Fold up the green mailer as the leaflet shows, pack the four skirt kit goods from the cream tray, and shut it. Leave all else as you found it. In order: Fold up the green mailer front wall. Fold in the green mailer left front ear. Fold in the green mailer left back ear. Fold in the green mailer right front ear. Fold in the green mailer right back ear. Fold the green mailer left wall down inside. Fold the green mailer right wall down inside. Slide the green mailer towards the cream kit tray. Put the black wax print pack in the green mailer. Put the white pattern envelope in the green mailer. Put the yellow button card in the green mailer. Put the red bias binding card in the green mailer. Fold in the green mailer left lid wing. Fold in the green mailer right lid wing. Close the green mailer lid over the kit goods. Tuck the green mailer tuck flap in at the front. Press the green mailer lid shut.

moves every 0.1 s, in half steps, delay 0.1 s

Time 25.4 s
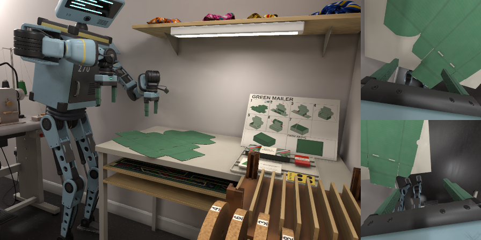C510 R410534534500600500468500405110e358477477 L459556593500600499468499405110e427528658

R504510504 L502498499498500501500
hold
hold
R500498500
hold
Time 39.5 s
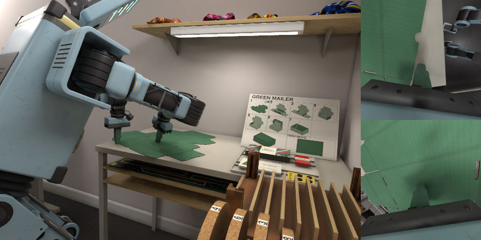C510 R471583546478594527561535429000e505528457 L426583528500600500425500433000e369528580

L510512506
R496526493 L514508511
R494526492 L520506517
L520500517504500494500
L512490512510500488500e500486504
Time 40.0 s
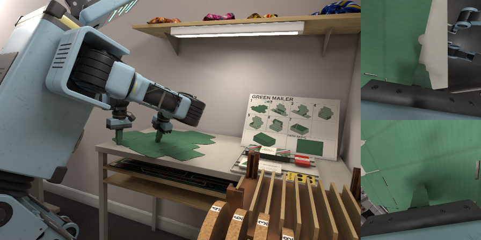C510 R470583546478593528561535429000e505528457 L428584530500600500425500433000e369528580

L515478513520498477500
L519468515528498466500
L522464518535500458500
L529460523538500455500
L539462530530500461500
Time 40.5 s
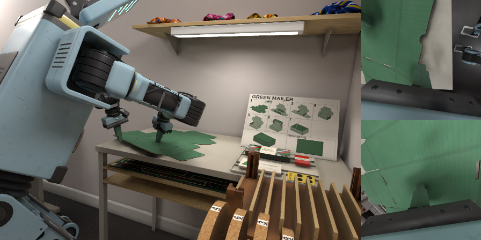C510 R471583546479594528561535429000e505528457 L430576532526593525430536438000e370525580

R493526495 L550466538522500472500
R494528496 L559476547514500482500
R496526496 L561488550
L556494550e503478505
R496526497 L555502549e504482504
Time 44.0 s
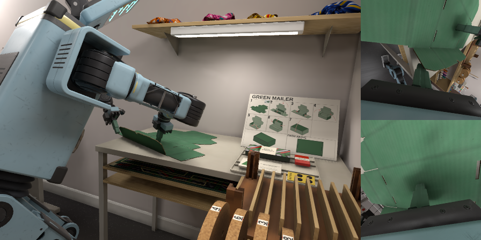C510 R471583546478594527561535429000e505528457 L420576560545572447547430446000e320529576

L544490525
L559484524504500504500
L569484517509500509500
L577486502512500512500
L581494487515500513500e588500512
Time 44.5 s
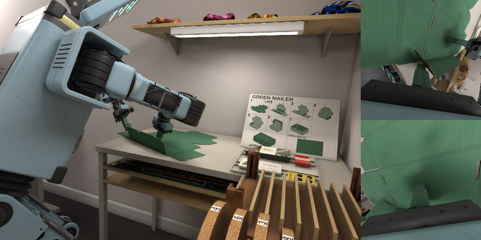C510 R471583546478594527561535429000e505528457 L435572565542576450550435443000e336532579

L573506466518498514500e586498507
L558520451520498514500
L534528447520500514500
L515530453517500512500
L498524465513500509500
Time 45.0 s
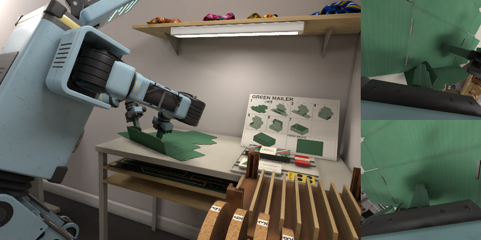C510 R471583546478594527561535429000e505528457 L448577553531588464557452433000e354533580

L492518475511500508500
L494510487505500506500
L498502501
L504486522493500495500
L505470542486500489500
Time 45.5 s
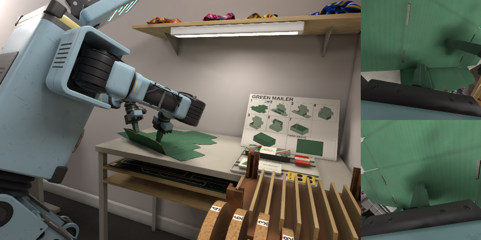C510 R471583546478594527561535429000e505528457 L447578551529590466559456432000e355533580

L493464559487500491500
L475466563493500495500
L453476563
L442488564504500503500
L466512581517500516500e494474510
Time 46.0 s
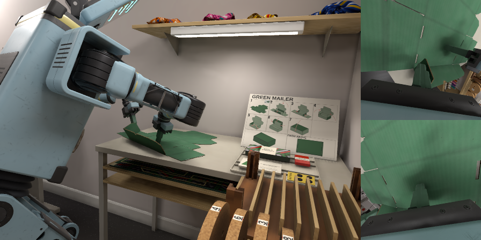C510 R471583546478594527561535429000e505528457 L438570567533587463557450434000e344528582

L504534598531500527500
L536538600534500528500
L550534592530500525500
L561530579527500523500
L569526568525500519500
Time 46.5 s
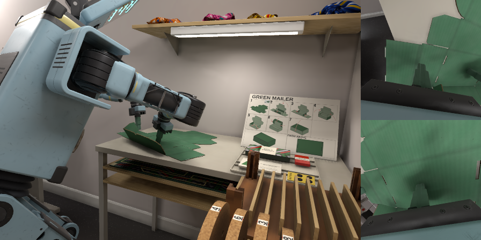C510 R471583546478594527561535429000e505528457 L445578591511598486564482426000e364524582

L572522565524500517500
L569520562521500516500
L547514541514500511500
hold
hold
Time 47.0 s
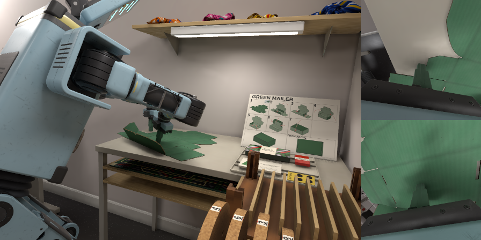C510 R471583546478594527561535429000e505528457 L457582603499600499565500424000e387521575

hold
hold
hold
hold
L504504503
hold
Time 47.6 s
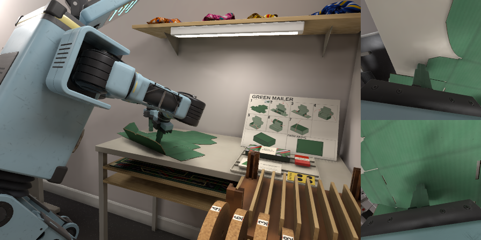C510 R471583546478594527561535429000e505528457 L458582603499600500565500424000e387521575

hold
L501502502
hold
L498502501
L494500501
L491504500499500498500
L496512497
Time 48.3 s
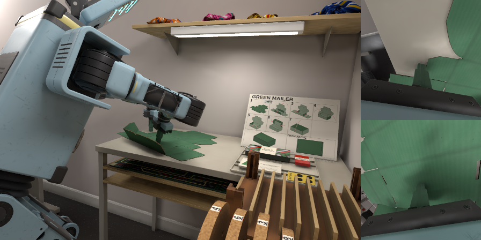C510 R471583546478594527561535429000e505528457 L457582603500600500565500424000e385522576

L503518496e500502500
L505516497
L507512496
R496526500 L511512490
R494526501 L513508487
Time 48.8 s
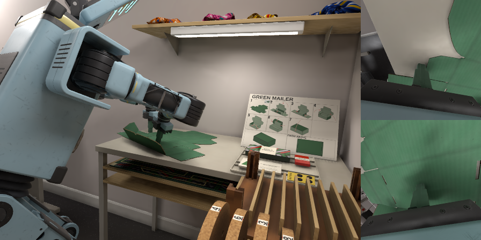C510 R471583546478594527561535429000e505528457 L457584602500600500566500425000e385522576

L515500486493502495500
L512488488485502487500
L515474486471502477500
L519468480460502468500
L523468473455502464500
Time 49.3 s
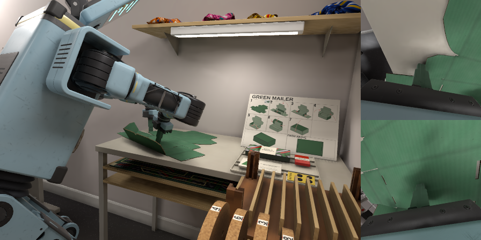C510 R471583546478594527561534429000e505528457 L458580601511599487565483426000e381523577

L530470465458502465500
R496526500 L539476452468502476500
R495526498 L549486440482502486500
R496526497 L551498441496502497500e523502489
L544502449507500505500
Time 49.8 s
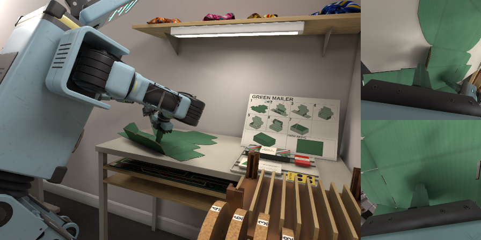C510 R471583546478594527561535429000e505528457 L467573591531588464557452433000e381525576

L542518450515500513500
L540534454520500517500
R496526497 L531546467523500520500
L520544481521500516500
L510528493512500510500
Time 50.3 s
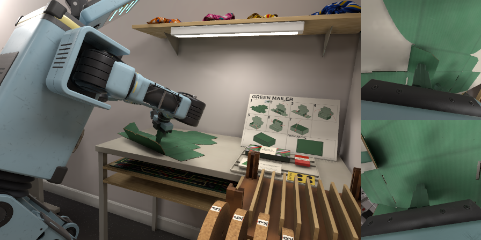C510 R471583546478594527561535429000e505528457 L476580579518596479562472427000e393525570

L501502502
L493474512
L483454524
L468452540
L461466548500500500500
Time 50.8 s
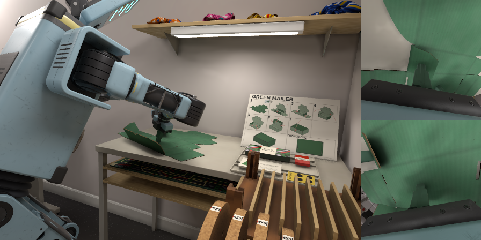C510 R471583546478594527561535429000e505528457 L474575582516597482563476426000e390522573

L462480550504500503500e471480523
R495518498 L458490532504500504500
R494500496 L445490492500500500500
R494480487499498503500 L437490453494500496500
R506458463504498504500e529482459 L458496420491500495500
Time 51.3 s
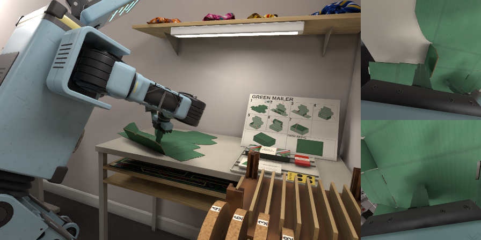C510 R470582545478594526561534429000e506528456 L461570587515597483563477426000e375521580

R526442436508500507500e546476426 L490504402492500493500
R538446414510500511500e549482400 L516510396492500493500
R535454405510500511500 L525514405493500495500
R527462400512500512500 L534516416494500496500
R519472395512500512500 L538518423495500498500
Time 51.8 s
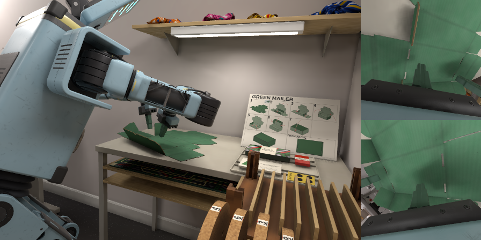C510 R478569526471590534559545432000e518524430 L462571562521595477562469428000e375528578

R518476391512500512500 L539522430e540514478
R511480392513500513500 L533530441497500499500e534514479
R494494394515500513500 L521542465e518520482
R477510400515500513500 L506552486499500498500e503524487
R458532418513498513500 L498544496
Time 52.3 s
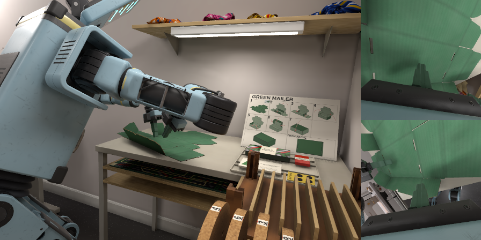C510 R480564497462580545553559439000e517520393 L471580548522594474562466429000e382533573

R450548444512498512500 L497534499
R465558488 L498524501
R489556523
R502536526
hold
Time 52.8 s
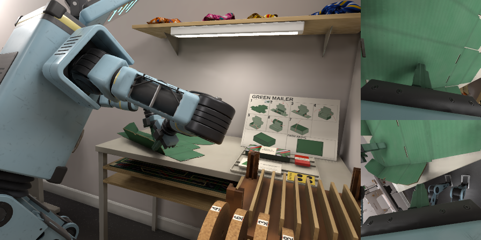C510 R472576490456574550549567444000e514525388 L470583547523594474561465429000e382534573

hold
hold
R501500502
R501500502501500502500
R504502504504502504500 L498524501
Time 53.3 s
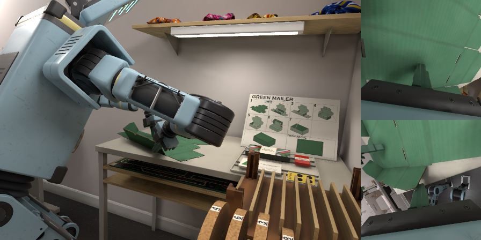C510 R472577491456574551549567444000e514525388 L470583547523594474561465429000e382534573

R511504508508504507500 L497526499
R520498519507502505500 L497528499
R529486532e510496520
R534476546497500499500
R531474558491500495500
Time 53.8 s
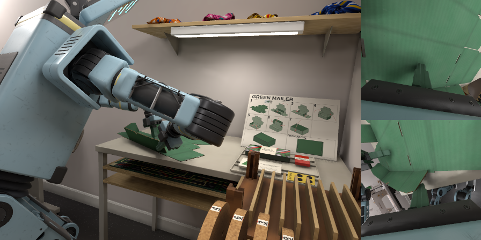C510 R478574496455571554546570446000e515525391 L470583547524594475561465429000e382534573

R518478573489500492500
R507484586486500489500
R488498584482500486500
R468514576480500483500
R459526558480500483500
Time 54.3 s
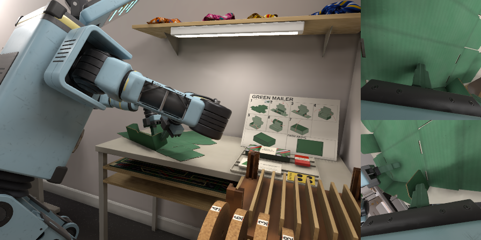C510 R476572516463582543553557437000e517528418 L470583547524594475561465429000e382534573

R460530536484500486500e491502578
R465528515488502488500
R470522502488500490500
R479516497490500494500
hold
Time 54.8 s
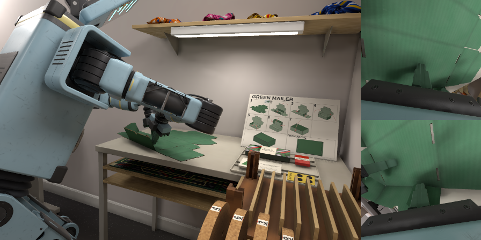C510 R467578520472590533558543431000e515529432 L470583547524594474561465429000e382534572

R513490500504500504500
R536470500512500510500
R549460487512500512500
R554462469509500509500
R552472448504500503500
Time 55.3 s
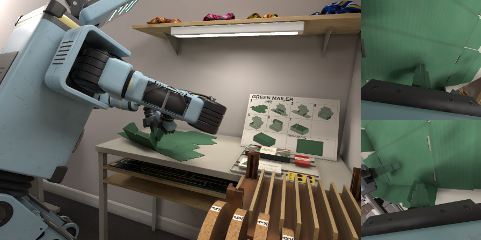C510 R475571517467586539555551434000e518526422 L470583547524594474561465429000e381534572

R550484431
R563506442488500490500e507472452
R590530474472500480500
R606538508465500475500
R604538527467500474500
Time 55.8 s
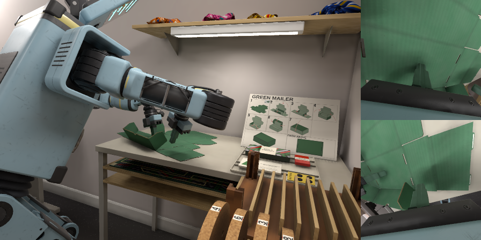C510 R496573507478594526560534428000e520520416 L470583547524594475561465429000e381534572

R595532540471500477500
R587528551474500479500
R583524560477500480500e485486601
R581522560480500481500e478484605
R561514546484500486500
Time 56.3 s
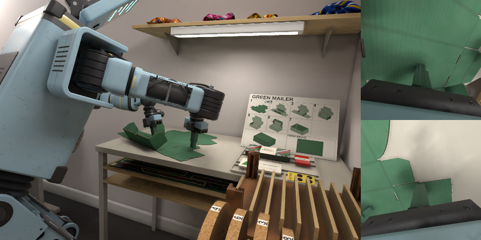C510 R516580518494600505564508424000e518519436 L470583547524594474561465429000e382534573

R529508523
R508504507498500496500
hold
hold
hold
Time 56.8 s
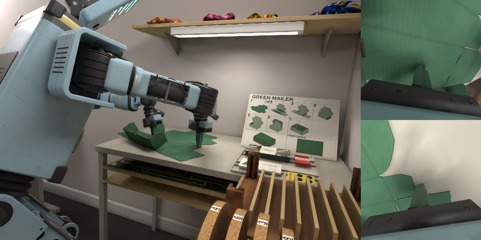C510 R522581522500600500564501424000e514517446 L470583547524594474561465429000e382534572

R504502503
R504504504
hold
R502504504
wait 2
R500514504
R498524505
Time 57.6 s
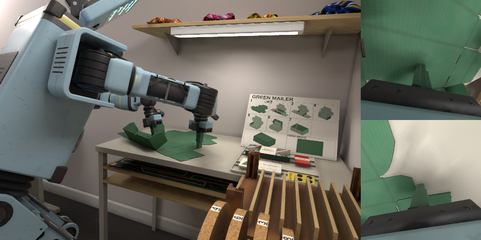C510 R522582523500600500564500423000e514518447 L470583547524594475561465429000e382534572

R498524505
R498516505
R494512510 L499528498
R490512516 L501528497
R488502517504498504500
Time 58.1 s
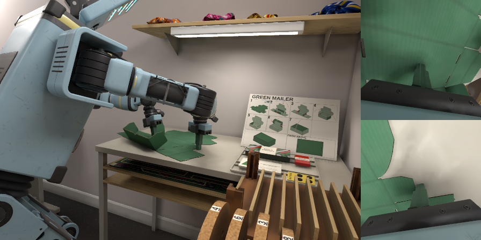C510 R521584524500600500564500423000e513519448 L470583547523594475561466429000e382534572

R488492517512498510500
R487480515525500519500
R483472520537500529500
R478468524543498537500
R471466532545498536500
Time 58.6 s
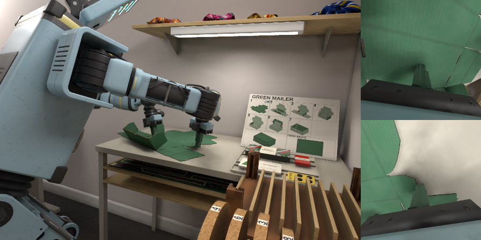C510 R520580526486597518562523425000e516521439 L470583548523594475561466429000e382533572

R462472545535498530500e501516479 L501528497
R451482555522498518500 L499528498
R460488555507500505500 L497528499
R461496553494500496500
R459514553486500489500
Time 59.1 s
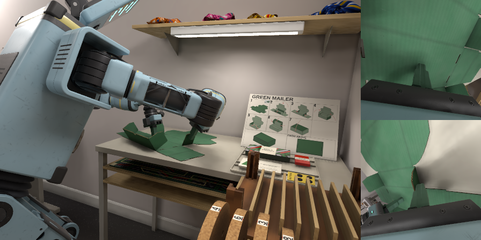C510 R510573537470588536557547433000e514523443 L470583548523594475561466429000e381534573

R461530553480500483500
R471544541477500480500
R480546528476500483500
R492534515486500489500
R500514504496500496500
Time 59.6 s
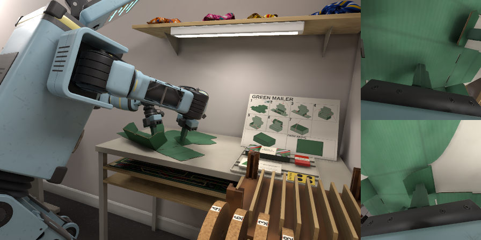C510 R501581547483597519563525426000e506522460 L470583548524594475561465429000e382534573

R510482493
R518458482e520474481
R530452470e528470466
R539460456
R541476453497500499500
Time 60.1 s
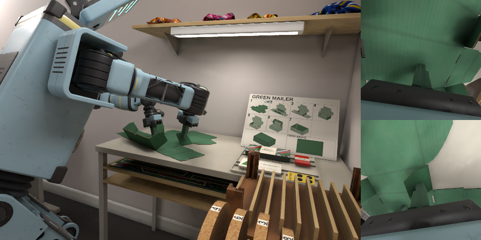C510 R506574542485597519563524426000e511517454 L470583548524594475561465429000e381534573

R539486456494496496514
R533494464498472492500
R530492470504444489533
R521494479507432488500
R512498488507430488526e506490486
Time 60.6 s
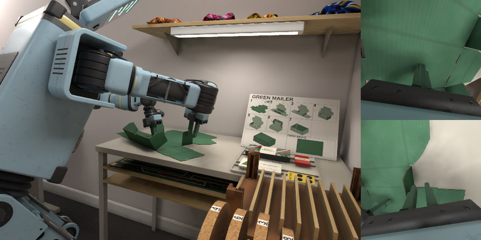C510 R515570532487598516582519446033e515515446 L470583548524594475561465429000e381534573

R508504494508430485500e505490493
R504504498507430483527
R501506502505430484500
R499508503506430486527
R494514510508430485500
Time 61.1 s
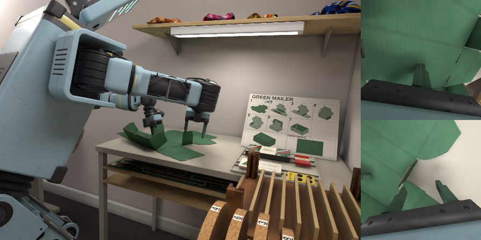C510 R515570530491598515599508509082e516514445 L470583548524594475561465429000e381534573

R487520520508432485521
R471528541506434486500e485504534
R463532552505442487500
R474522537503464492500
R492510515
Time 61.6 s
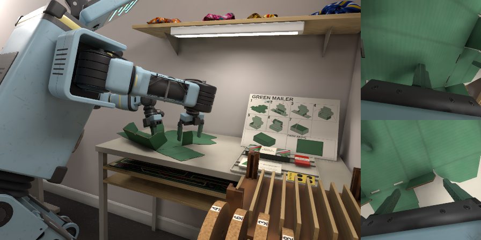C510 R508576538494598517578494562110e512516452 L470583548524594474561465429000e382534573

hold
R503502501500500500500
hold
R500502500
R491500500
R482498500500500500500
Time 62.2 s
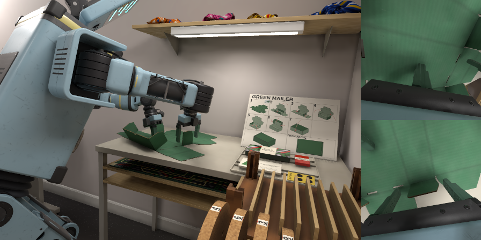C510 R508576539494598518577493564110e512516452 L470583548524594475561465429000e381534573

R480496496
R484492490
R486486489498500501500
R482482486497498504500
R476476483495498507500
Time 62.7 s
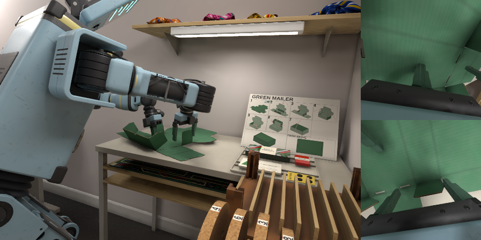C510 R503573537495598518577493564110e513515450 L470583548523594474561465429000e381534573

R471472477491498509500
R461474470490498512500
R455478464489496514500
R451482459485496519500e505492491
R449490460481496520500e503494496
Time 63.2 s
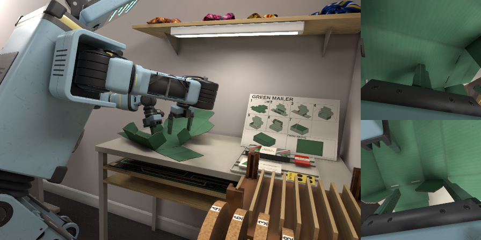C510 R495564530488598513576501565110e515512447 L470583547523594474561465429000e381534573

R452502461483496520500
R455514464486496516500
R464524464493498508500
R473530469498500501482
R492528484497502499500
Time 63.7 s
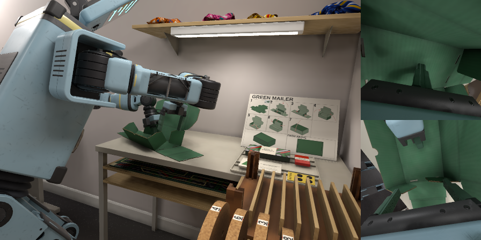C510 R484562521480598506573511567107e517513443 L470583547523594474561465429000e382534573

R508526503496502502473
R514528511499502498500
R515528513504502494480
R517530512508502489500
R512526510511504486500 L500528500499500503500
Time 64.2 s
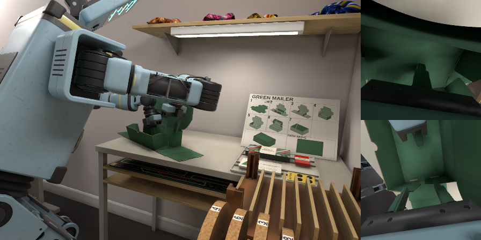C510 R486564522483598509575507566056e517513442 L470583547523594474561465429000e382534573

R504528513506504490500
R494530519
R491532518
R493532512496500500500 L500524500
R498532505496500500503 L499504498
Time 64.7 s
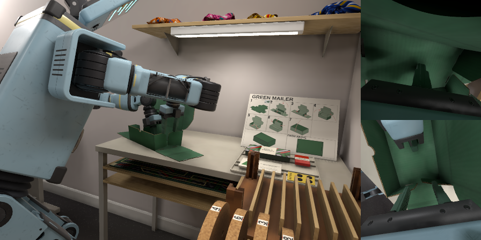C510 R485565526490598515576498565056e516513445 L470583547524594474561465429000e382534573

L498480501
L486446512
L474416528
L460410542
L450418553e452454535
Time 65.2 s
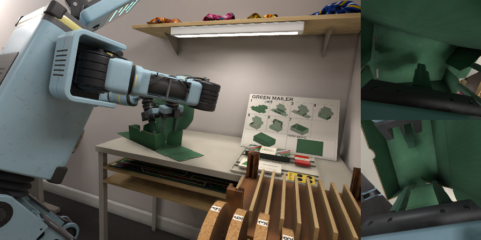C510 R485565527490598516575497566058e516514445 L466570551523594474561466429000e377528577

L441444569497500499500
L432470583494500496500
L427492592492500497500
L428502593492502497500
L431518594493502495500
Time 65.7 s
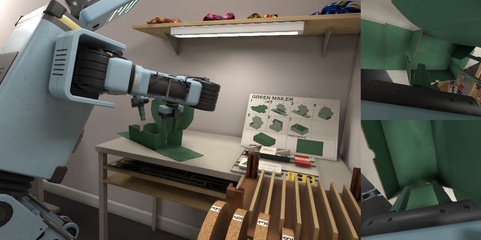C510 R485565527490598516575497565058e516513445 L447559571525592471560461430000e356523584

L436534592493500495500
L440548590493500495500e442504500
L441554589493500495500e454504498
L444558586491500495500e466508494
L449560578493500495500
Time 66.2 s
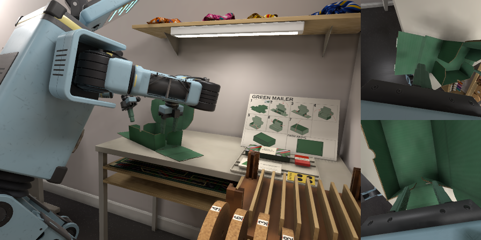C510 R485565527490598516575497565058e516513445 L429569595530589465557453433000e342524583

L464564558493500495500
L482566536496500496500
L499568512496500497500
L504564500496500497500
L507540496
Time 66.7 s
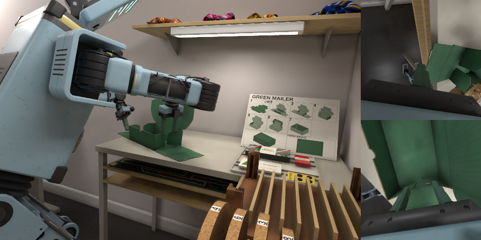C510 R485565527490598516575497565058e516513445 L422586605534585460555447435000e343531581

hold
hold
hold
hold
R504530494495502503495 L518506487497500499500
